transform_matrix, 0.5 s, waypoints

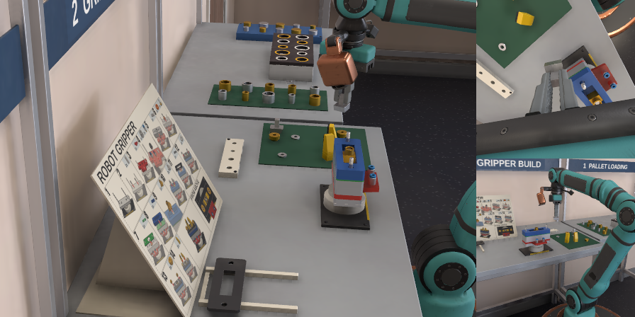R 342 -34 201, 0 -1 -100, -82 57 -1, 11. Camera 729 1506 798, -9 -90 -43, -100 9 3
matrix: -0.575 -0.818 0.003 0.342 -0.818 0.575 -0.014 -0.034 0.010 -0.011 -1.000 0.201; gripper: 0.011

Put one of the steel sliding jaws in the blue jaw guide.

matrix: -0.213 -0.977 0.007 0.344 -0.977 0.213 -0.003 0.071 0.002 -0.008 -1.000 0.179; gripper: 0.000
